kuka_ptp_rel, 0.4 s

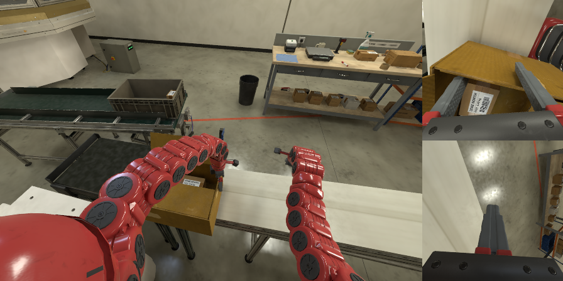R joints 35 17 -22 12 -27 -23 102, 801 -230 253, 58 -5 -82, 78 -28 56, 0. L joints 29 30 -24 -7 2 -19 130, 644 96 162, 0 -6 -100, -93 -37 2, 80. Torso joints 874. Camera 165 19 955, 69 17 -71, 24 -97 0

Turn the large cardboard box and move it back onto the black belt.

R: PTP_REL {A1 -0.02, A2 0.08, A3 0.05, A4 -0.11, A5 0.10, A6 0.07, A7 0.19}
L: PTP_REL {A1 2.94, A2 -0.38, A3 -0.56, A4 0.45, A5 -0.90, A6 -0.42, A7 -12.07}
